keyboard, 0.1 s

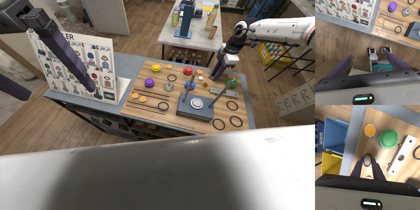R 344 467 466, 0 100 0, -8 0 -100, 32. L -220 181 144, 0 100 0, 99 0 17, 128. Base. Head -6 60. Camera 489, 0 87 50, 100 0 0

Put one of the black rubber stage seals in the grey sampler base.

R> a3 r8 s4 x1
